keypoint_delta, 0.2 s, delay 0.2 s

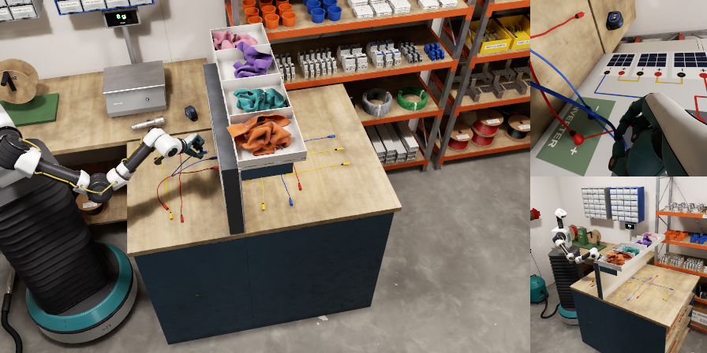R -302 1494 1517, 69 72 6, -11 3 99, 2, tips 16 35 106, 19 58 109, 6 46 62, -10 43 56, -22 42 51. Base. Camera 1691, -2 73 68, 100 3 0

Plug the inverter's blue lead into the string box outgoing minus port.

R512495498505494522503493513t505521486i504479484m500500500r500500500l500500500 B500500500
